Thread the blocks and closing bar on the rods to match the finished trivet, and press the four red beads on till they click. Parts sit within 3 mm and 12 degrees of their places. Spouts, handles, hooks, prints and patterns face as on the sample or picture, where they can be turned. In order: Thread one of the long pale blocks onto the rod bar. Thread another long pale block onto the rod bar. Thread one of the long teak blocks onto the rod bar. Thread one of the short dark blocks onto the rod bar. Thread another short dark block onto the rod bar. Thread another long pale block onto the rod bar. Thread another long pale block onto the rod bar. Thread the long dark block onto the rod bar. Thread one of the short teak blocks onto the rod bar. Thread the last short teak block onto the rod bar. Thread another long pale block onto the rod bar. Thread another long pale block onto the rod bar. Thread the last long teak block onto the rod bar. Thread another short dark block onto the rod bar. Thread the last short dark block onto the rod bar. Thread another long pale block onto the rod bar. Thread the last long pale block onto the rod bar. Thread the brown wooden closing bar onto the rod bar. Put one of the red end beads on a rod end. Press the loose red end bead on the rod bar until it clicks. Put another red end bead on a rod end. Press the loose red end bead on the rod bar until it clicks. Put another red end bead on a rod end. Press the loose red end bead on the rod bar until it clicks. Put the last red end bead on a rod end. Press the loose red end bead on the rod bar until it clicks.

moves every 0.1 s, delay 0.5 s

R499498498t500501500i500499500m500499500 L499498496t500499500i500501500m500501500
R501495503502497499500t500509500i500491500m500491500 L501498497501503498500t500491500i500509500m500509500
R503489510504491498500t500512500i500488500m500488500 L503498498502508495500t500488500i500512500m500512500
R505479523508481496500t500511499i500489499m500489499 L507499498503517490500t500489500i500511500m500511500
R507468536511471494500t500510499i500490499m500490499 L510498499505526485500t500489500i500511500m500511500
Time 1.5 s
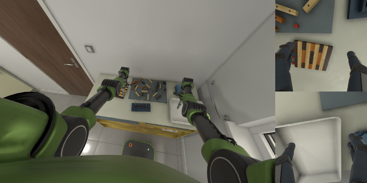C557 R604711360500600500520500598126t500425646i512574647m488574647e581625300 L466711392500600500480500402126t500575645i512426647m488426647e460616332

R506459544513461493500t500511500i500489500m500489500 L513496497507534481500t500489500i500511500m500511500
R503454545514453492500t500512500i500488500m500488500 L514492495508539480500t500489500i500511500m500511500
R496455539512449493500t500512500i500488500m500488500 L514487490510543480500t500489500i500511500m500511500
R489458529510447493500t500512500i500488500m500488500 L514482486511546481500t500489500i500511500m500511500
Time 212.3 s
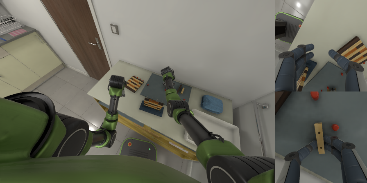C557 R577693396500600500406500465012t500484646i512513648m488513647e559626303 L470661354500600500494500600035t500527645i512475646m488475647e454656268

R500488498
R499476497
R493461492500497500500
R484451484500493500500
R473449473500488500500
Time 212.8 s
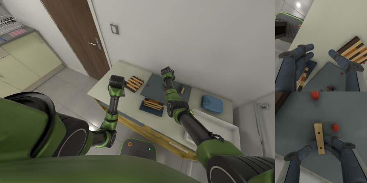C557 R577693396500600500406500465012t500484645i512513647m488513647e559626303 L470661354500600500494500600035t500527645i512475646m488475647e453656268

R465452463500484500500
R459457457499481500500
R456460455499480500500
R455462455499480500500
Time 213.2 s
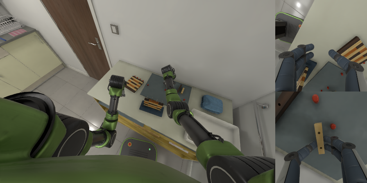C557 R575684394500600500407500463012t500484645i512513647m488513647e558630299 L470661354500600500494500600035t500527645i512475646m488475647e453656268

R455463455499479500500
R455464454499479500500
R454466453499479500500
R453469452499479500500
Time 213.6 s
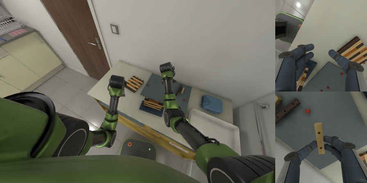C557 R563667382500600501416501446012t500484645i512513647m488513647e554639288 L470661354500600500494500600035t500527645i512475646m488475647e454656268

R453473451499479501500
R454479449499479501500
R456485450499480501500
R463493457499483500500
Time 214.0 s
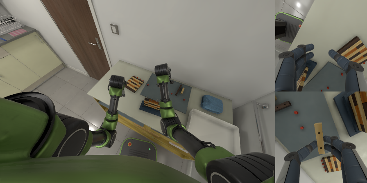C557 R547654366501600501432501427012t500484645i512513647m488513647e549644279 L470661354500600500494500600035t500527645i512475646m488475647e454656268

R473498468499488500500
R485501481
hold
R498500497500499501500
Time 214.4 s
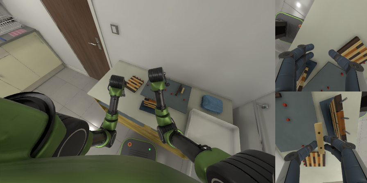C557 R531645349500600501453501412012t500484645i512513647m488513647e544648271 L470661354500600500494500600035t500527645i512475646m488475647e454656269

hold
hold
hold
R500501499
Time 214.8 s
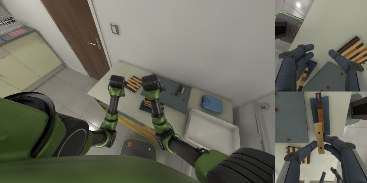C557 R523644339500600500465500406012t500484645i512513647m488513647e543649267 L470661354500600500494500600035t500527645i512475646m488475647e454656269

R499502499499501499500
R499503499
R499503499
R499503499500501500500
R500504499
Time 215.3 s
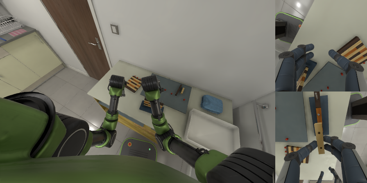C557 R522644338500600500466500406012t500484645i512513647m488513647e543649266 L470661354500600500494500600035t500527645i512475646m488475647e454656269

R500504499
R501505499
R501505499
R501505499
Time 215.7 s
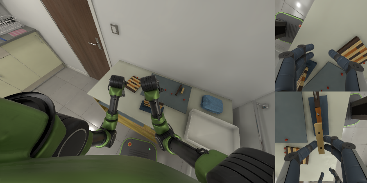C557 R522645338501600499465499406012t500484645i512513647m488513647e543649266 L470661354500600500494500600035t500527645i512475646m488475647e454656269

hold
hold
hold
R499509499
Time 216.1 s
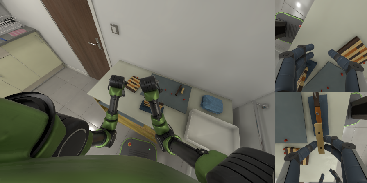C557 R521647339500600499465499406012t500484645i512513647m488513647e543650265 L470661354500600500494500600035t500527645i512475646m488475647e454656269

R499518499501500500500
R499523498
R500522498
R500514499
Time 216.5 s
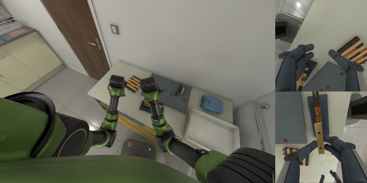C557 R522648339500600499464499407012t500484645i512513647m488513647e544650265 L470661354500600500494500600035t500527645i512475646m488475647e454656269

R500507499
hold
hold
hold
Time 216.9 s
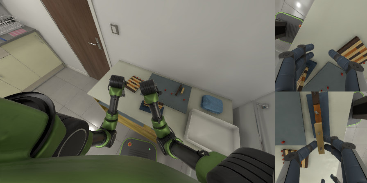C557 R521654339500600500464500407012t500484645i512513647m488513647e545651262 L470661354500600500494500600035t500527645i512475646m488475647e454656269

Rt500502499i500498499m500498499
Rt500501500i500499500m500499500
Rt500498500i500502500m500502500
Rt500497500i500503500m500503500
Rt500496500i500504500m500504500
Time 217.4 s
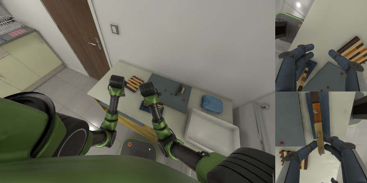C557 R521657339500600500464500407013t500483646i512514647m488514647e546652259 L470661354500600500494500600035t500527645i512475646m488475647e454656269

Ri500505500m500504500
Rt500499500
hold
R501494499
R501484499
R501476499500503506500
R502475500499507515500
